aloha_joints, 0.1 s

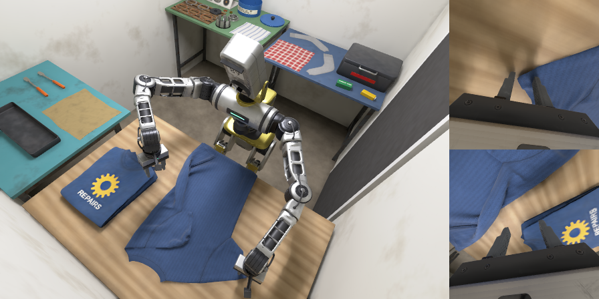R joints 110 34 -102 88 103 -88 -19, 498 -155 952, 7 0 -100, 94 -32 7, 60. L joints 82 38 -85 45 85 -82 13, 592 371 799, 5 0 -100, 9 -100 1, 37. Torso joints 314. Base. Camera 822 322 1841, -53 -27 -80, -55 83 8
[1.425, 0.661, -1.487, 0.793, 1.486, -1.434, 0.226, 0.33, 1.924, 0.594, -1.779, 1.545, 1.803, -1.530, -0.323, 0.54, 0.314, 0.000, 0.000, 0.000]

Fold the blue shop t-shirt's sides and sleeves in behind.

[1.410, 0.646, -1.485, 0.768, 1.483, -1.420, 0.215, 0.33, 1.924, 0.593, -1.780, 1.542, 1.804, -1.530, -0.324, 0.54, 0.314, 0.000, 0.000, 0.000]
